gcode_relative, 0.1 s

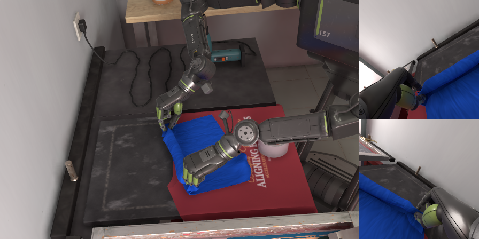R 533 -325 45, 29 6 -95, 83 -50 23, 0, tips 13 39 123, 16 56 125, 7 45 62, -10 43 56, -22 41 51. L 654 -115 47, 25 -18 -95, -83 47 -31, 0, tips 16 -33 124, 18 -51 126, 7 -45 63, -10 -43 56, -22 -42 51. Camera 1164 428 946, -50 -55 -66, -68 72 -8

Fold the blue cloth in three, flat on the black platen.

T1 G91 G1 X-3.0 Y2.1 Z1.3 A-0.4 B-0.9 C0.0 S0.0
T2 G91 G1 X-2.6 Y1.4 Z0.6 A0.0 B0.0 C0.0 S0.0
